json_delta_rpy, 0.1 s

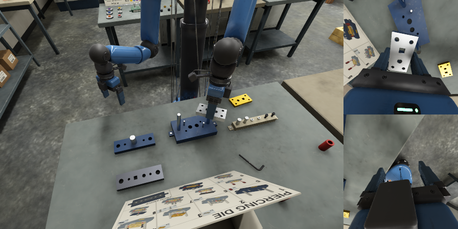R 428 -416 91, 6 -4 -100, -50 -87 0, 94. L 580 20 172, 14 -5 -99, -93 34 -15, 56. Base. Camera 989 -113 645, -64 -3 -77, -2 100 -3

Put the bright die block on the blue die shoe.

{"left": {"position": {"x": -5.0, "y": -12.3, "z": 0.0}, "rotation": {"roll": -1.0, "pitch": 0.6, "yaw": 7.1}, "grip": 0.49}}
